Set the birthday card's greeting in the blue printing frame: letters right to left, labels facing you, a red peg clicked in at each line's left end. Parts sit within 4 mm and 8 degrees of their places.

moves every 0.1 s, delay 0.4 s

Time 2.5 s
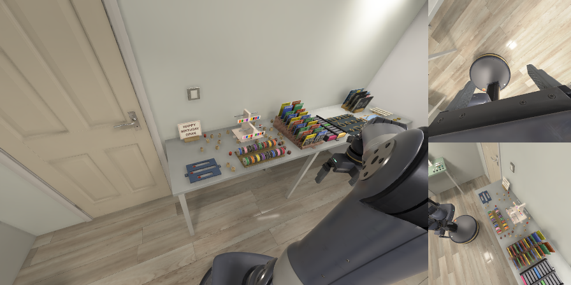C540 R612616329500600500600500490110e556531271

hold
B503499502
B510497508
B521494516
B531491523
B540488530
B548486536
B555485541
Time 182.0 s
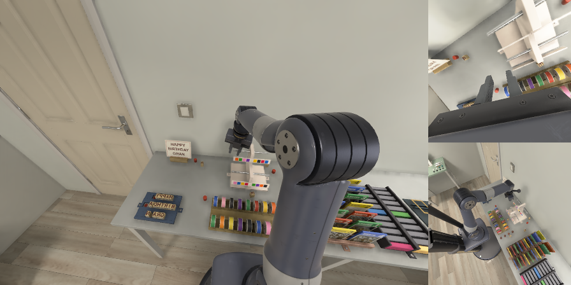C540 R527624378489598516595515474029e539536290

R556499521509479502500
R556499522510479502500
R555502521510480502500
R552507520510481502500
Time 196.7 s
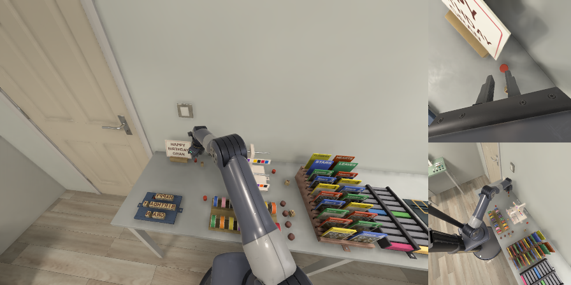C540 R469668410478596515556500583025e512577330

hold
hold
R500499498
hold
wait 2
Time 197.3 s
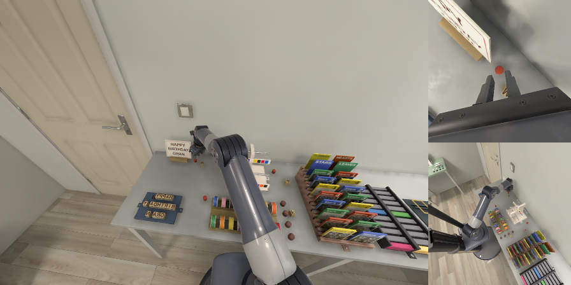C540 R470669412478596516559500581025e512578330

R501503499500500500509
R500508500
R498513501
R497516502
R497516502
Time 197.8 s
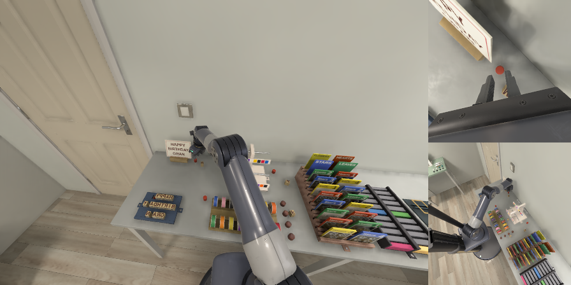C540 R470669411478596516559500581026e512578330

R498515501
R499510501
R499506501
R500501500
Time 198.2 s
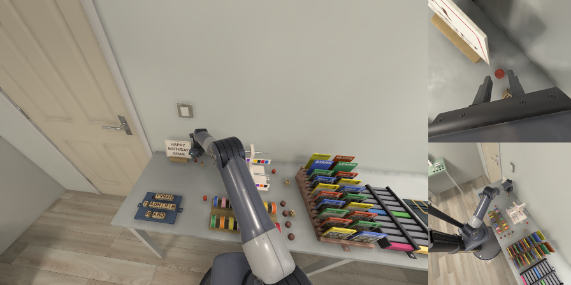C540 R469675412478596516559500581034e511582332

hold
hold
hold
hold
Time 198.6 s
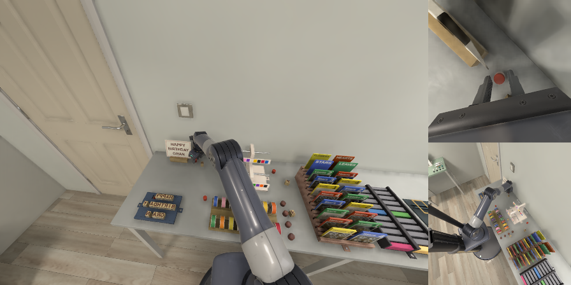C540 R468679413478596516559500581034e510586333

R501499499500501500466
hold
hold
hold
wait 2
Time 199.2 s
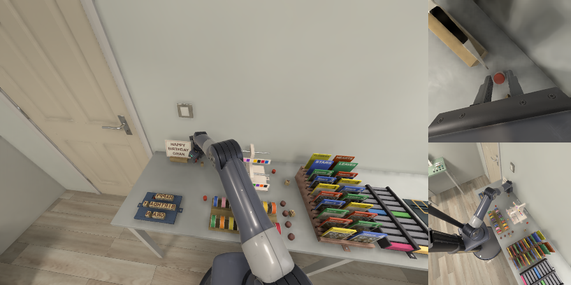C540 R468679413478596516560500580027e510586333

hold
R500498498500501500500
R500497496499503501500
R498496491497509501500
R496495486495516501500
R492496481493521501500
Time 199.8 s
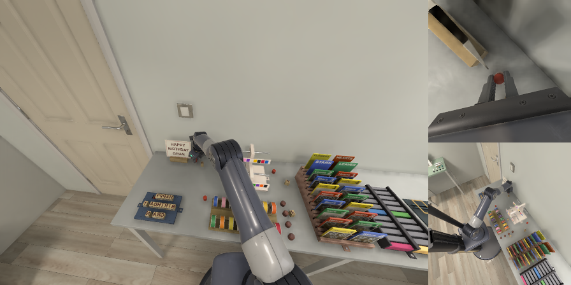C540 R468679413478596516560500580020e510586333

R489498478492525500500
R485497476492529499500
R481496475493532498500
R479494474494533497500
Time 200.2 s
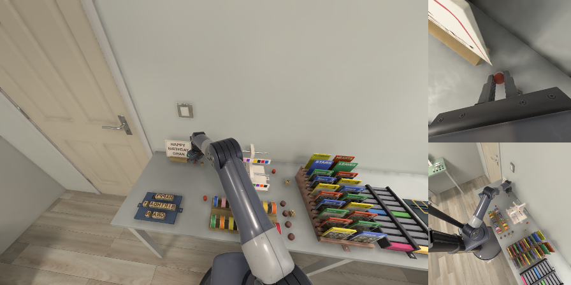C540 R467678409479597514573505568020e509583332

R479492474494533496500
R478491474495533496500
R477492474496533496500
R478492473497533496500
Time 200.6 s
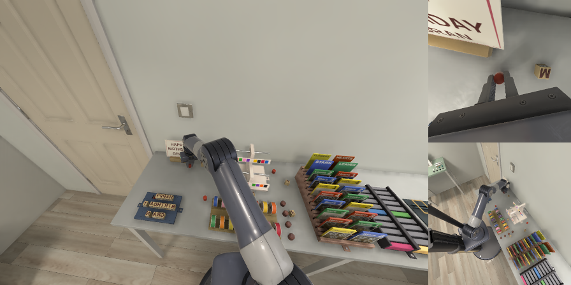C540 R459677399487599511595509529020e504580327

R479493472498532496500
R479494470499532495500
R479495470500532494500
R479495470500531494500
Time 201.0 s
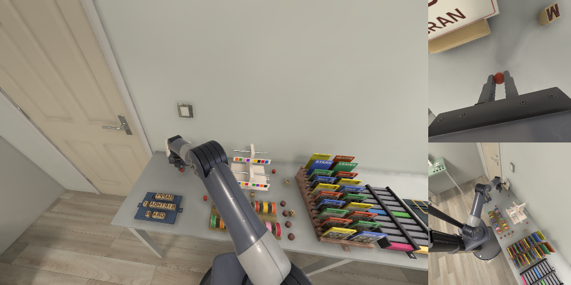C540 R449674388498600508598503480020e496578322

R479495470501531495500
R480494470502532494500
R481492470503533494500
R481492471504533495500
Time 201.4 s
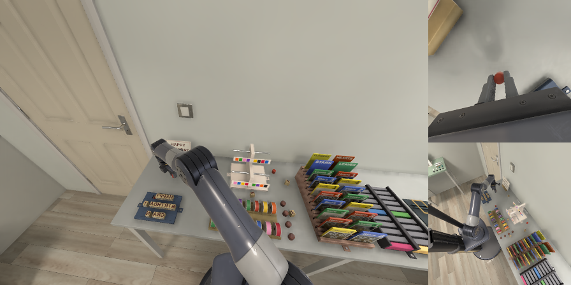C540 R440672375509599505578496437020e488578316

R481492471504532495500
R483494473504528495500
R485497475504525496500
R488501478503520497500
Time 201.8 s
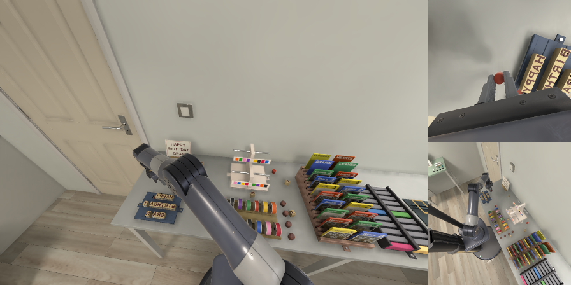C540 R431669362519598501539493408020e481581310

R491504482502515498500
R495504487502509498500
R498502493501504499500
hold
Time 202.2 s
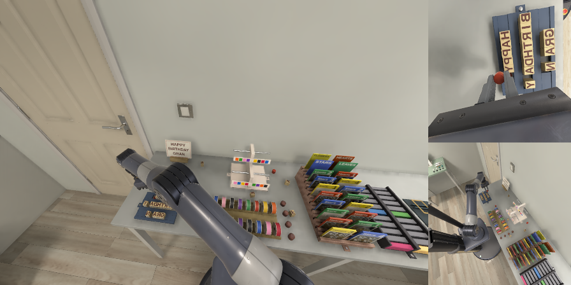C540 R424668351526597498499498400020e475584305

hold
hold
hold
hold
